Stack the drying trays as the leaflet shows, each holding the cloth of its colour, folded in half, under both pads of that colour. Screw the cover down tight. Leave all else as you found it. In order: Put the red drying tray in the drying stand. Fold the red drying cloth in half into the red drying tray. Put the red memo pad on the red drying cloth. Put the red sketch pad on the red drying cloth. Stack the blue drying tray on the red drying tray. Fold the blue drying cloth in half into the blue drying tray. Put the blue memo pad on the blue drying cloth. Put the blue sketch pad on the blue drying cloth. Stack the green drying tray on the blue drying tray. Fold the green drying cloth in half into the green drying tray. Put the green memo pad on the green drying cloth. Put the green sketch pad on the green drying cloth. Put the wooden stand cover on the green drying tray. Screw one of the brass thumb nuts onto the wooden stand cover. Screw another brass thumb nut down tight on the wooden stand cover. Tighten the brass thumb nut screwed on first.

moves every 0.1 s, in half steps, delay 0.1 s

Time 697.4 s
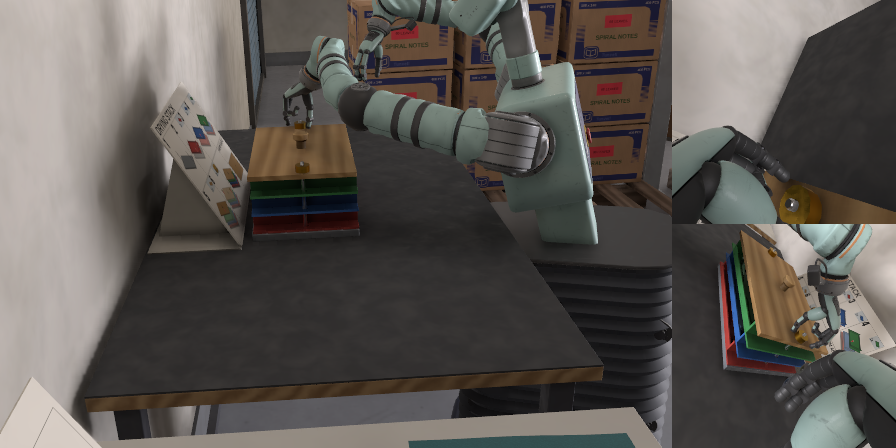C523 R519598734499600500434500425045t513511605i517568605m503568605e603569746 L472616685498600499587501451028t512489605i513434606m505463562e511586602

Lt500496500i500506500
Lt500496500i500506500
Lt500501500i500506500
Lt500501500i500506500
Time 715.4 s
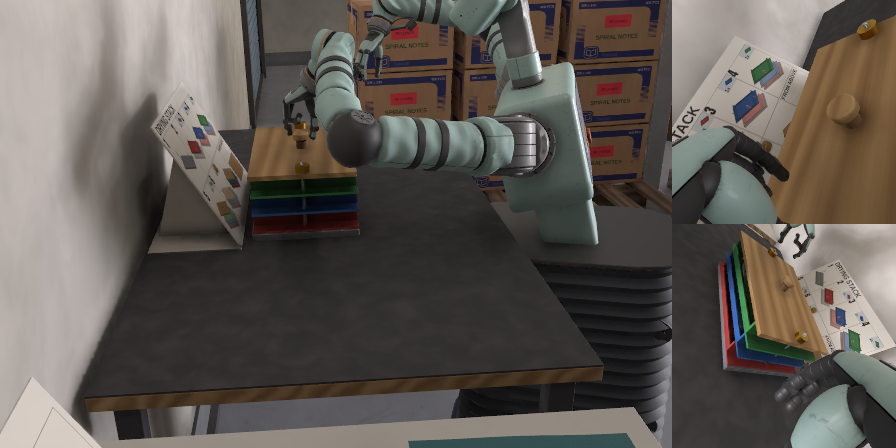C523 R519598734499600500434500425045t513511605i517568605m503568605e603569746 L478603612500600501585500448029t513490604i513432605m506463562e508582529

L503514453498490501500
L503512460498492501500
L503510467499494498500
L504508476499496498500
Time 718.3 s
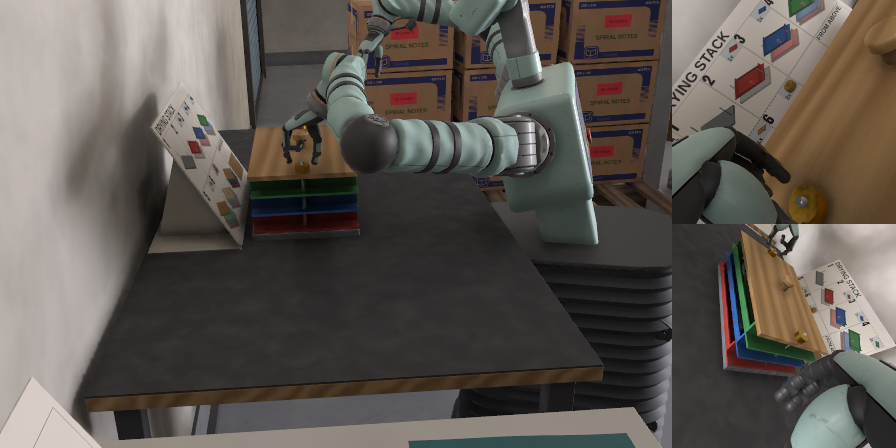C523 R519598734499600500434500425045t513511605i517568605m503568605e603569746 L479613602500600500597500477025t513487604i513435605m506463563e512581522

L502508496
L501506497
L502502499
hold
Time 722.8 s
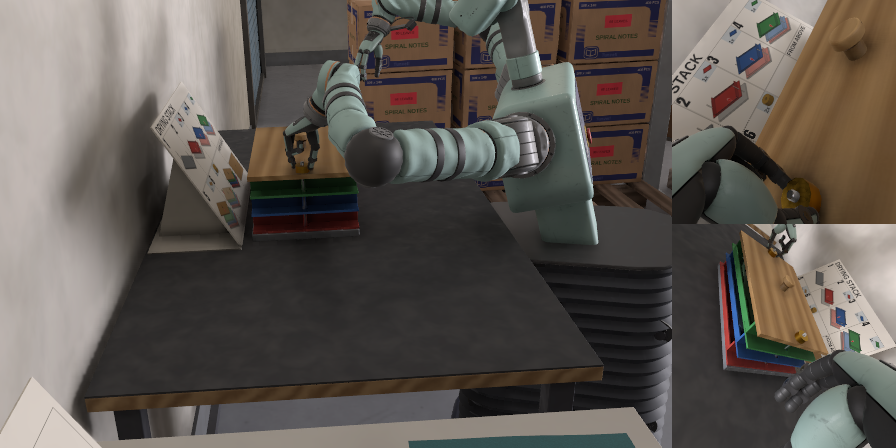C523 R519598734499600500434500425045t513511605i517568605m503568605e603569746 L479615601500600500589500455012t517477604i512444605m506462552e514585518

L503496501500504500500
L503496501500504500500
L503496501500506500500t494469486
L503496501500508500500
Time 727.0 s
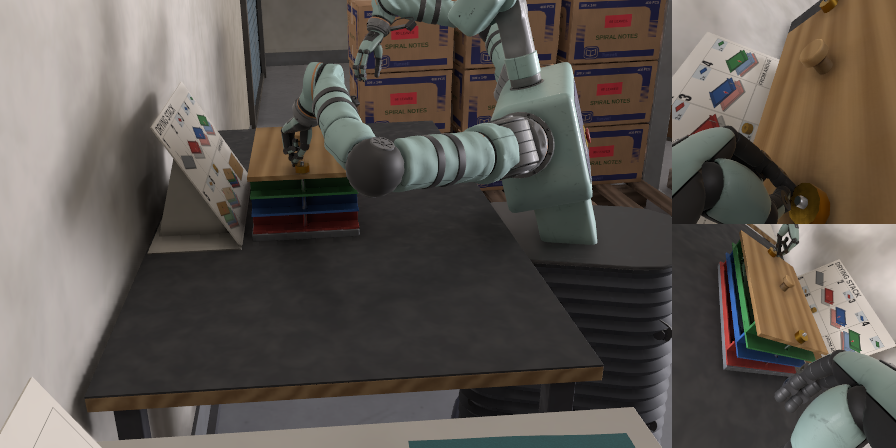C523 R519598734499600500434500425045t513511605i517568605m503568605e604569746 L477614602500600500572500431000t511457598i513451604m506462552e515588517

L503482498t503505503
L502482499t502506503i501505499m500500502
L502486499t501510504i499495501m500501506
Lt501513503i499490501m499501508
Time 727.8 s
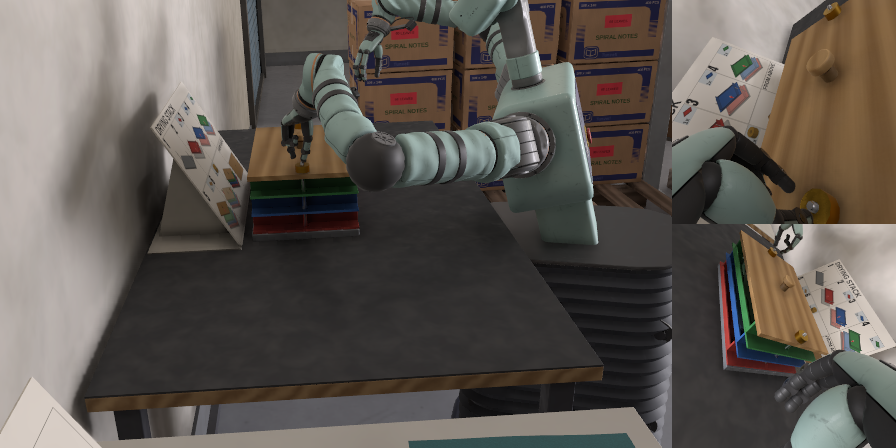C523 R519598734499600500434500425045t513511605i517568605m503568605e603569746 L477610602500600500572500431010t513476604i513444605m505463561e515587517

L502496499500496500500t500503500i500497500m500500501
L503496498500492500500i500498500
L506498498500486500500t500505500i500496500
L506498498501482502500t500503500i500498500
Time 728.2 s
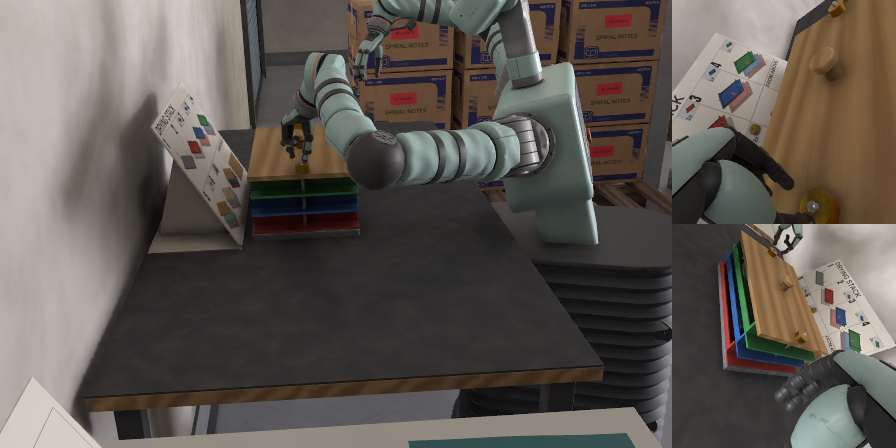C523 R519598734499600500434500425045t513511605i517568605m503568605e603569746 L478610602500600500576500435015t512480604i513441605m505463562e515586518

L506496498501482502500t500506500i500495500
L506496498502482499500t501503500i500498500
L506496498502480499500t501506500i500494500
L505498497500480500500t500504500
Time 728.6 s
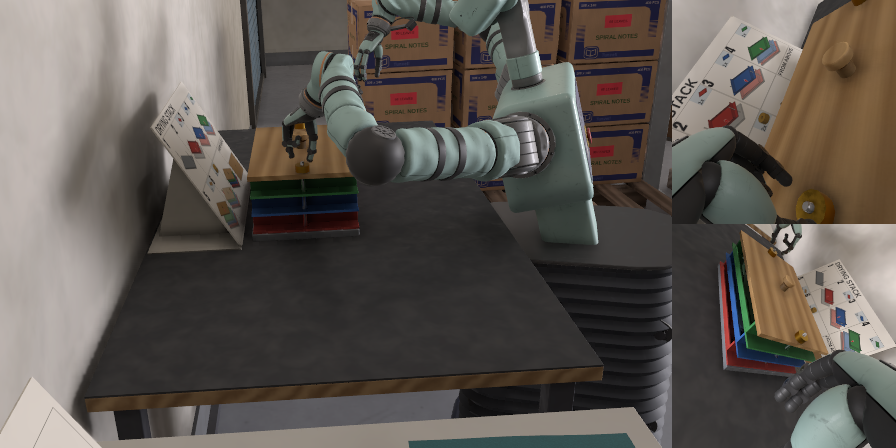C523 R519598734499600500434500425045t513511605i517568605m503568605e603569746 L479610602500600501585500447022t513485604i513437605m505463562e514584518

L505498497500486500500
L503496498500490500500
hold
hold
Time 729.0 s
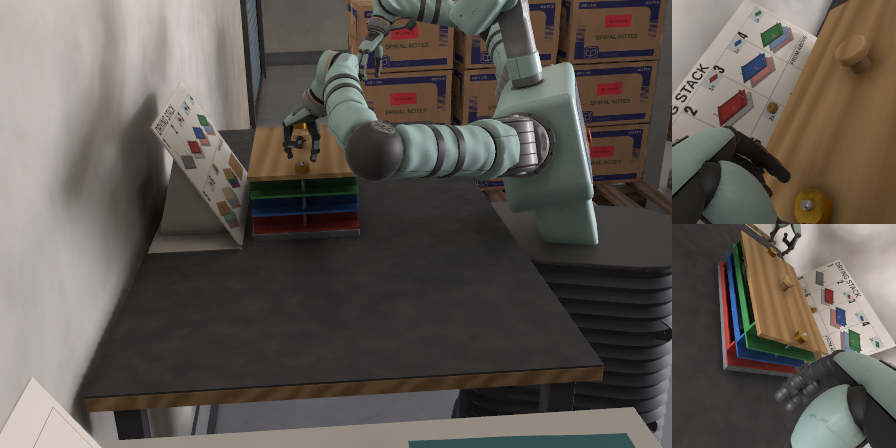C523 R519598734499600500434500425045t513511605i517568605m503568605e603569746 L479610602500600500589500454027t513488604i513434605m505463562e514583519

hold
L503500498
L503502498
L502504499i500501500
L502508499
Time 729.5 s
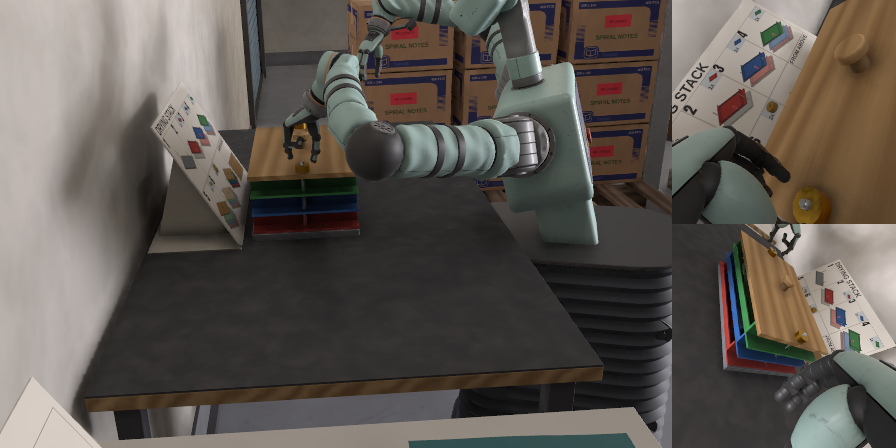C523 R519598734499600500434500425045t513511605i517568605m503568605e603569746 L479611602500600500589500454027t513488604i513434605m505463562e514583519

L502508496t500499500
L502508496498500501500
L502508499
L502508499
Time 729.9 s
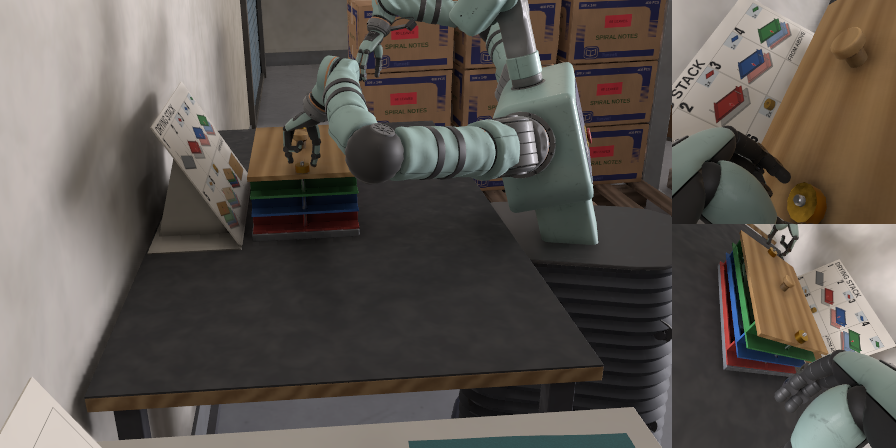C523 R519598734499600500434500425045t513511605i517568605m503568605e603569746 L479613602500600500589500454026t513487604i513434605m505463562e514584519

L502506499
L502504499
L503504498
hold
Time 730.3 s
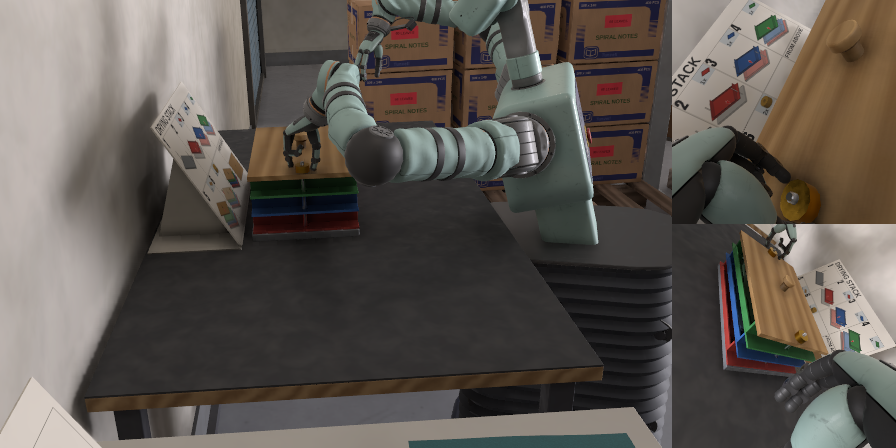C523 R519598734499600500434500425045t513511605i517568605m503568605e603569746 L479615602500600500589500454025t513487604i513434605m505463562e514585518

hold
Lt500499500i500502500
Lt500493500i500507500
Lt500488500i500512500
Lt500489500i500512500
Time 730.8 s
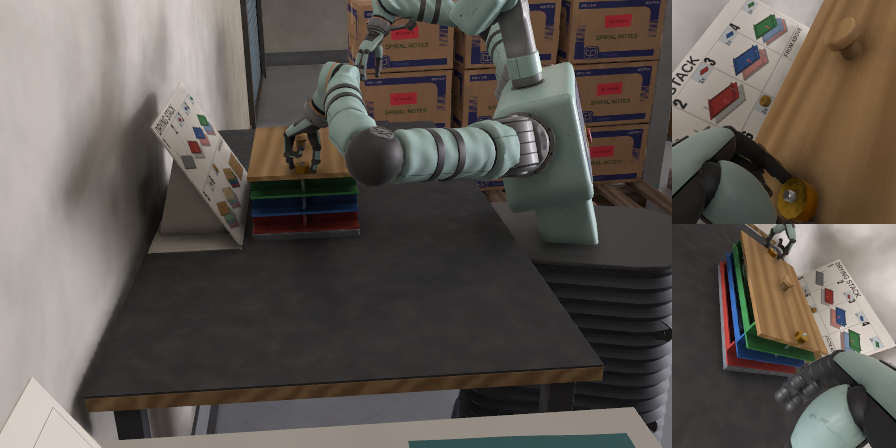C523 R519598734499600500434500425045t513511605i517568605m503568605e603569746 L479616602500600500589500454020t513483604i513439605m505463562e514585518

Lt500491500i500503500
Lt500493498i501510497m500500499
Lt502481493i504522491m500500497
Lt504471486i506533484
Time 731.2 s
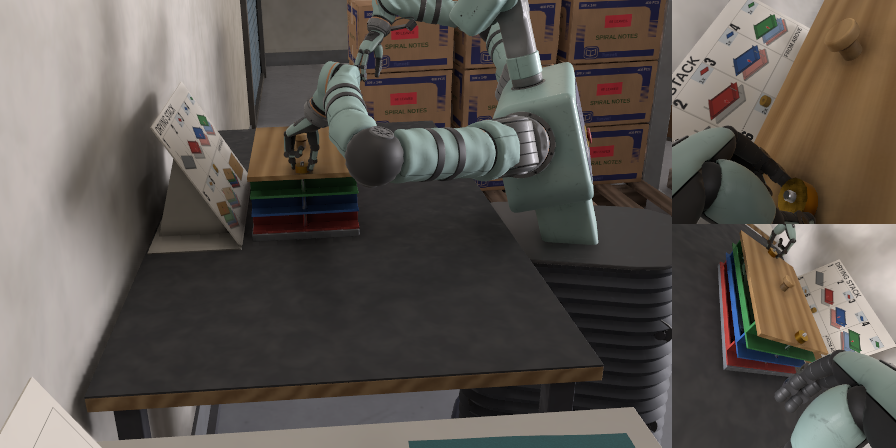C523 R519598734499600500434500425045t513511605i517568605m503568605e603569746 L479616602500600500589500454012t513478604i513443605m505463561e514585518

Lt503471487i505531485m500500497
Lt503469487i505532485m500500497
hold
Lm500500497
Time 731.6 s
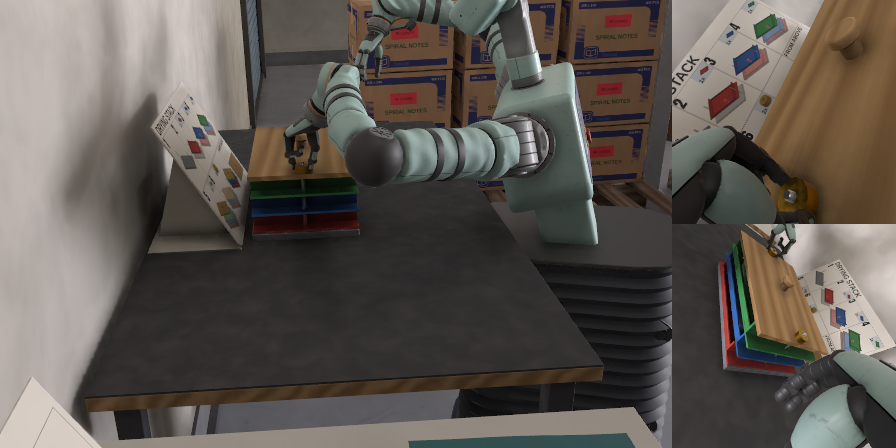C523 R519598734499600500434500425045t513511605i517568605m503568605e603569746 L479616602500600500589500454012t514478604i513444605m505463557e514585518

hold
hold
Lt502469487m500500498
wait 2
L502496499500504500500m500499499
L502496499500508500500
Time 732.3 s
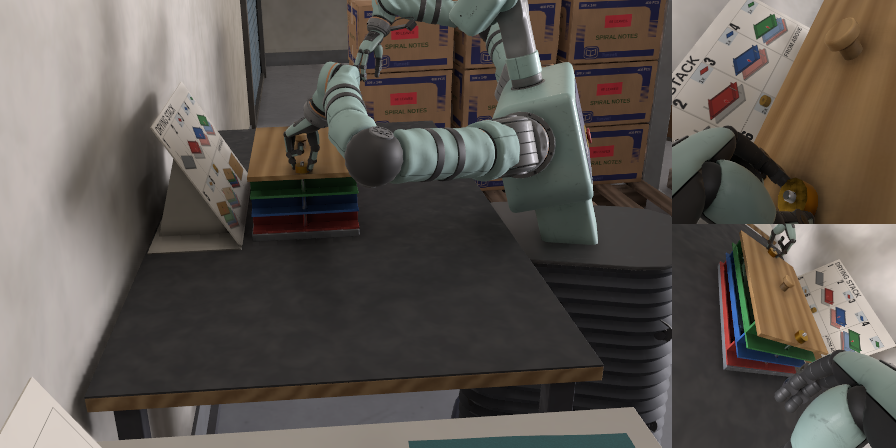C523 R519598734499600500434500425045t513511605i517568605m503568605e603569746 L479616602500600500588500453012t513478604i512444605m506463554e514585518

L502496499500508500500
L502496499500508500500
L502496499500508500500
L502496499500508500500
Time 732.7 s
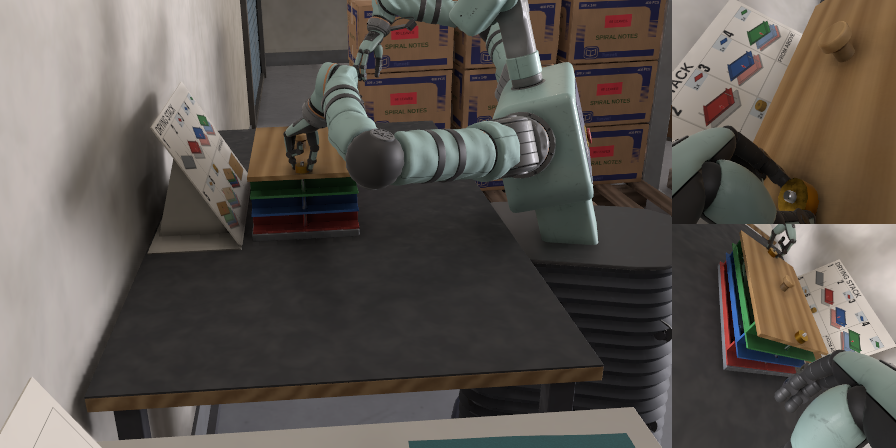C523 R519598734499600500434500425045t513511605i517568605m503568605e603569746 L479616602500600499585500448012t514478604i512444605m506462553e514586518

L503496498500508500500
L503496498500508500500
L502496499500508500500
L502496499500510500500
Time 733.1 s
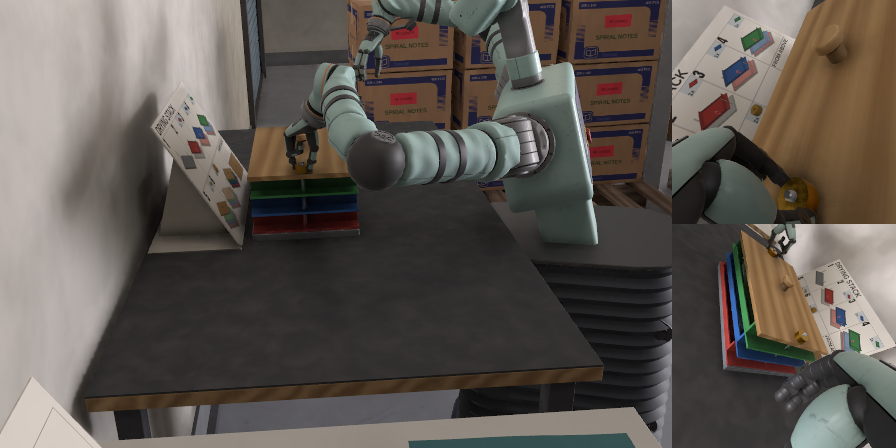C523 R519598734499600500434500425045t513511605i517568605m503568605e603569746 L479616601500600499582500443012t516478604i512444605m506462553e515587517

L503496501503510501500
L503496501503508501500t498469486i506532484m500500499
L503496501500508500500
L503496501500510500500
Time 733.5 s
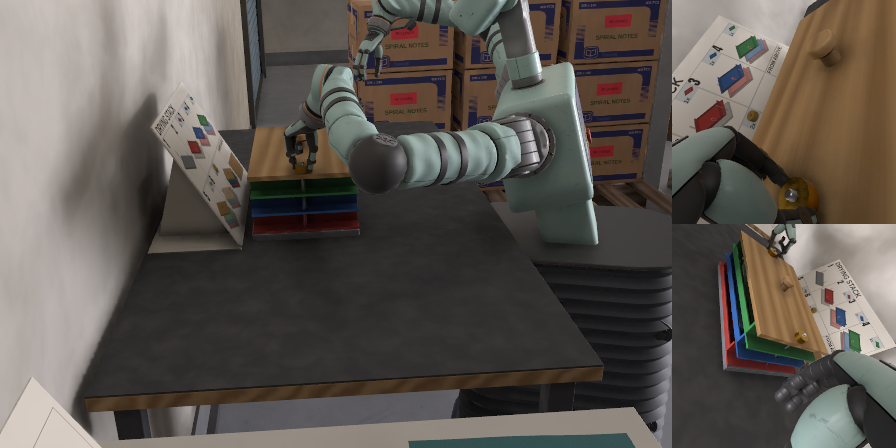C523 R519598734499600500434500425045t513511605i517568605m503568605e603569746 L479616601500600500579500439012t516478604i512444605m506462553e515587516

L503496501500510500500
L503496501500508500500
L503496501500508500500t496469486
L503496501500510500500
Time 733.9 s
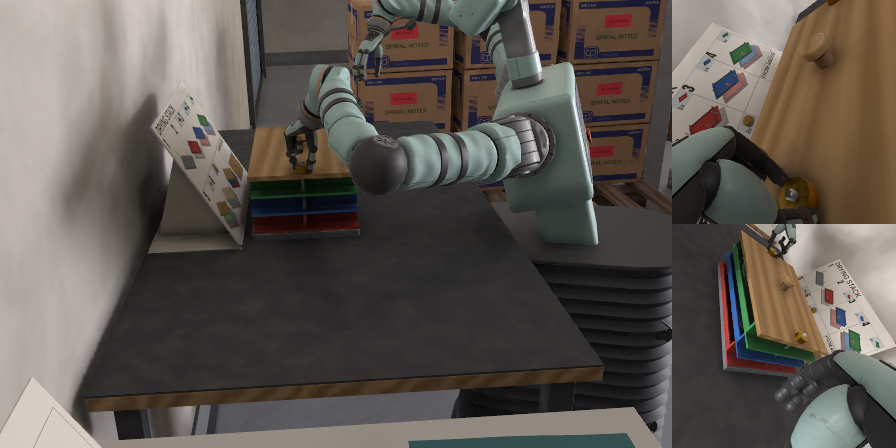C523 R519598734499600500434500425045t513511605i517568605m503568605e603569746 L479616601500600500575500434012t518477604i512444605m506462552e516588516

L503496501500510500500
L504496500500510500500t494469486i506533484
hold
L504496502
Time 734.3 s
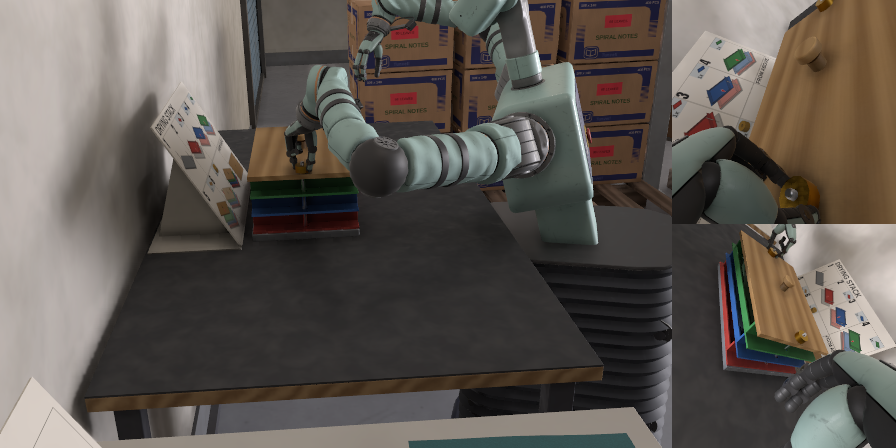C523 R519598734499600500434500425045t513511605i517568605m503568605e603569746 L479616601500600500572500431012t518477604i512444605m506462552e516588515

hold
Lt492470486
Lt498477492i505526489
Lt497492498i502509498
Lt500501500i500499500
Lt499501500i500499500
Lt499501500i500498500
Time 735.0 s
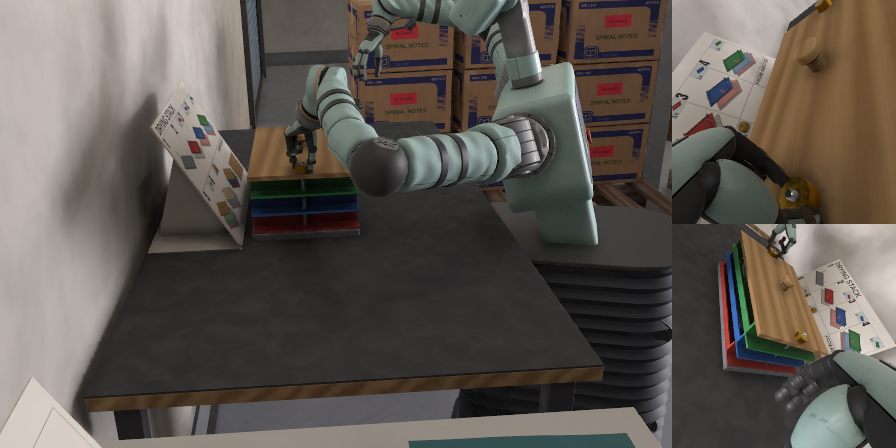C523 R519598734499600500434500425045t513511605i517568605m503568605e603569746 L479616602500600500572500430015t519479604i512441606m506462552e516588516

Lt499502500i500499500
Lt499504500i501497500m500500502
Lt497504500i501497500m500501505
Lt496502500i501498500
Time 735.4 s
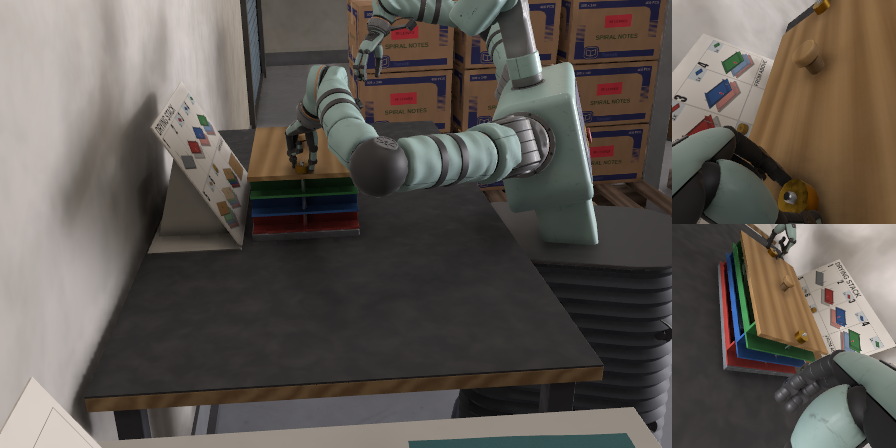C523 R519598734499600500434500425045t513511605i517568605m503568605e603569746 L479616602500600500571500430020t517483604i513438606m506463554e516588516

Lt496500500i500500499m500500505
Lt497502500i500498500m500500505
L503494498t498505500i500496500m500500504
L503490498i500496500m500500503
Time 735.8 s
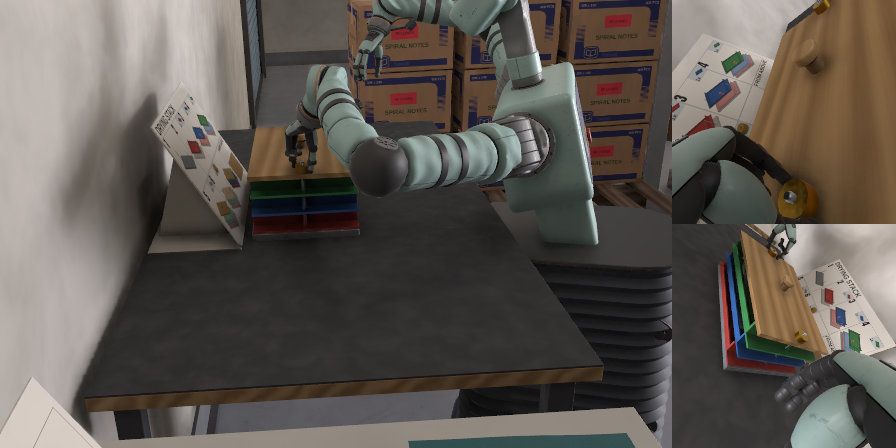C523 R519598734499600500434500425045t513511605i517568605m503568605e603569746 L479615602500600500571500430023t513485604i513436605m506463561e516588516

hold
hold
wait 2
L502492499t500502500i500498500
L502486499i500497500
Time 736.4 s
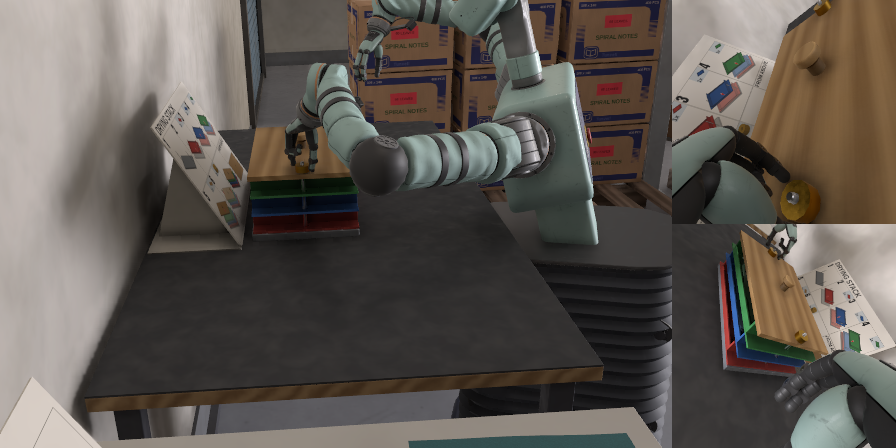C523 R519598734499600500434500425045t513511605i517568605m503568605e603569746 L479614602500600500571500430028t513488604i513433605m506463562e516588516

L502478499t500502500
L502470499t500502500i500498500
L502464496
L505462492t500502500i500498500
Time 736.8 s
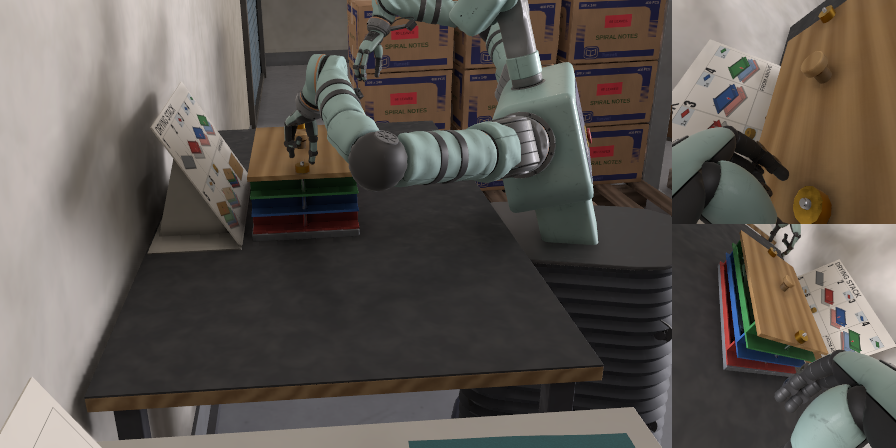C523 R519598734499600500434500425045t513511605i517568605m503568605e603569746 L479609601500600500571500430031t513491604i513431605m506463562e516585516

L513464482500498500500
L520466473500494500500t500502500i500498500
L527468461500492500500
L532472451500490500500t500502500
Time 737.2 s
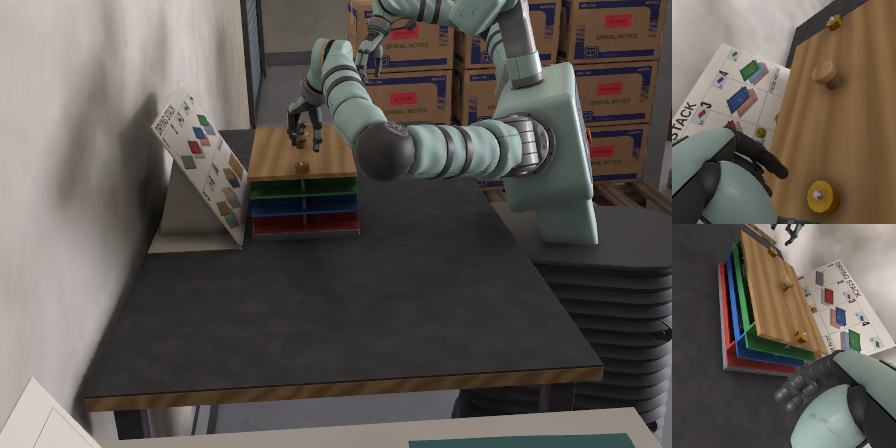C523 R519598734499600500434500425045t513511605i517568605m503568605e603569746 L483602596500600500574500432034t513493604i513429605m506463562e520581512

L536474446500490500500i500499500
L538476445500490500500t500502500i500498500
L538476445500490500500
L538476445499490498500
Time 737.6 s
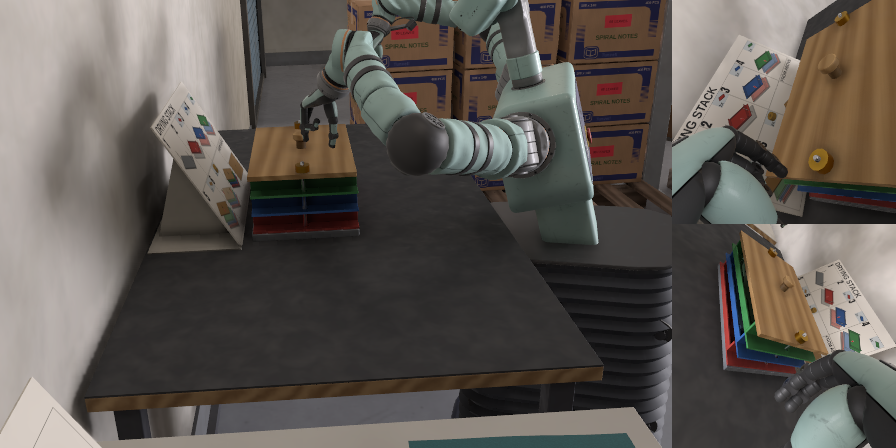C523 R519598734499600500434500425045t513511605i517568605m503568605e603569746 L491597584499600500579501439037t513494604i513427605m506463562e533575503

L538476445499490498500t500501500i500499500
L536476446499490498500t500502500i500499500
L532478451500490500500i500499500
L528482458500492500500t500502500i500498500
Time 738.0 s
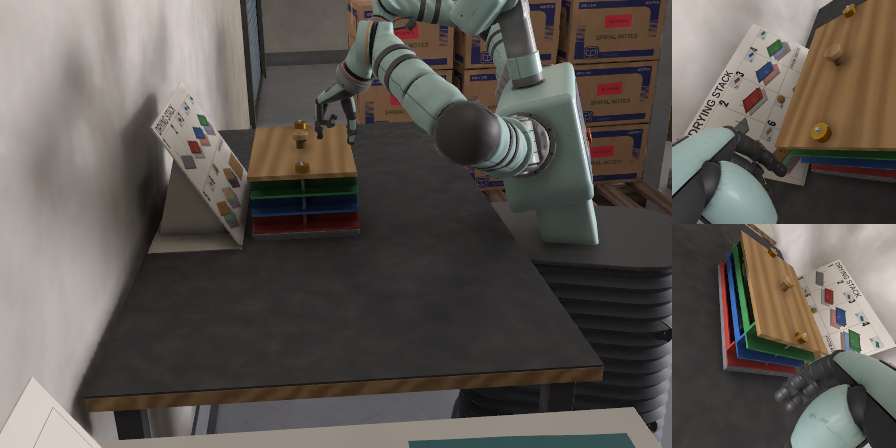C523 R519598734499600500434500425045t513511605i517568605m503568605e603569746 L498592573499600500583501445039t513496605i513426605m506463562e550569496

L521486470499494498500
L513490480
L507494488
hold
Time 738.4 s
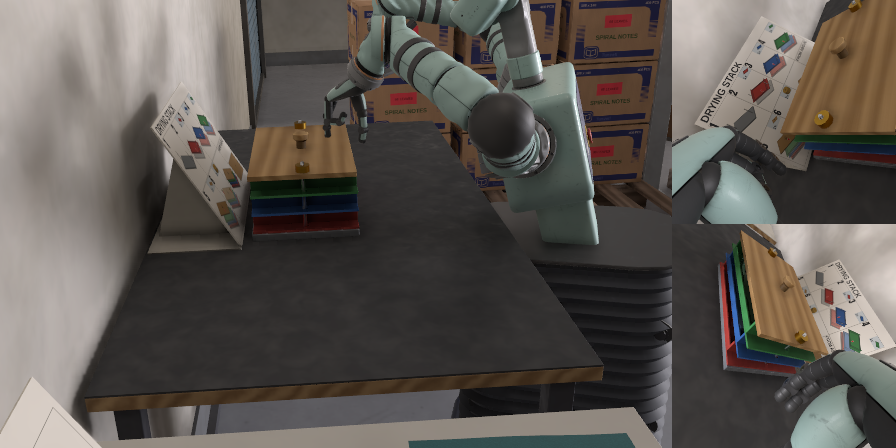C523 R519598734499600500434500425045t513511605i517568605m503568605e603569746 L502590568500600500585500447041t513497605i513424605m506463562e558567494

hold
hold
hold
hold
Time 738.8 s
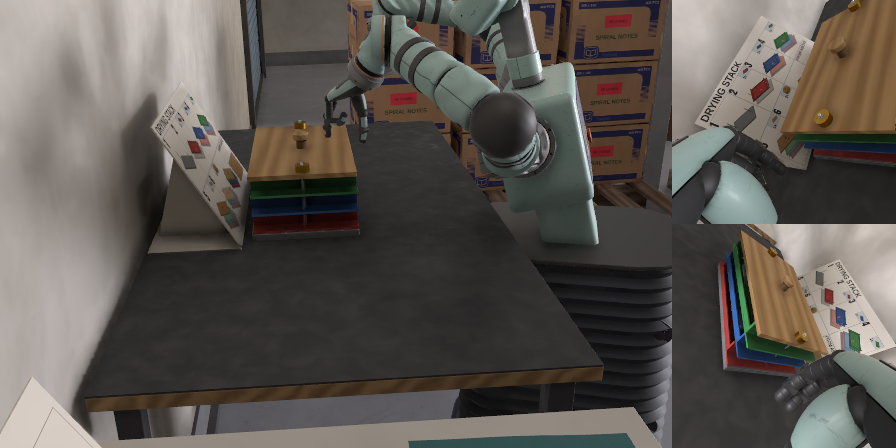C523 R519598734499600500434500425045t513511605i517568605m503568605e603569746 L502590568500600500585500447041t513497605i513424605m506463562e558567494

hold
hold
hold
hold
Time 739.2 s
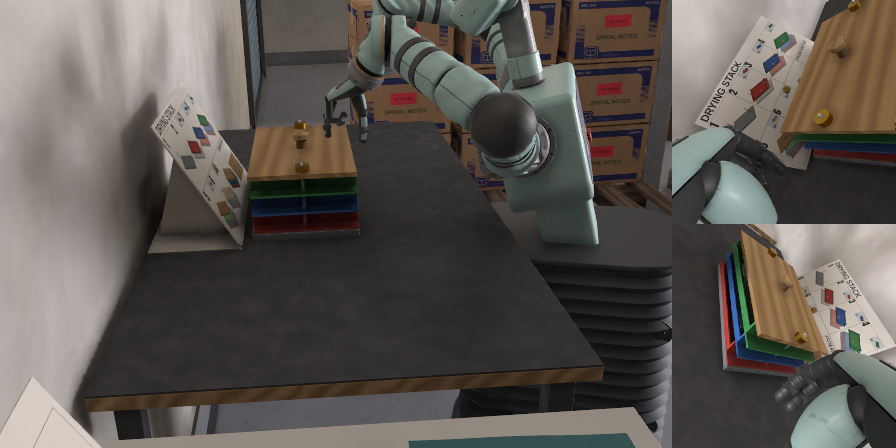C523 R519598734499600500434500425045t513511605i517568605m503568605e603569746 L502590568500600500585500447041t513497605i513424605m506463562e558567494

done
